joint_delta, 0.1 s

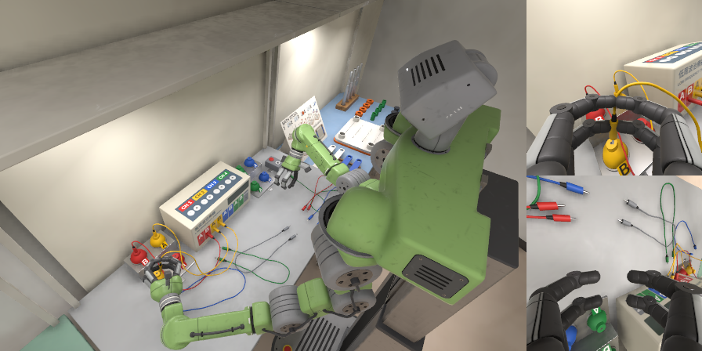R joints 23 -22 82 43 92 -149 -40, 456 -226 117, 0 52 -86, 3 86 52, 33, tips 19 -25 131, 18 24 130, -18 24 130, -18 -24 130. L joints 42 -17 58 42 110 -82 3, 590 341 144, 88 -46 -10, -47 -84 -26, 0, tips 18 7 129, 18 -5 130, -18 -10 129, -18 10 129. Torso joints 720. Base. Camera 59 535 977, 41 -61 -68, -82 -58 3

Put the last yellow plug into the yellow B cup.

R500499501500501499500499t500500500i500500500m500500500r500500500 L481577445434553551531500t500482485i500528476m500527480r500473480 B500500500
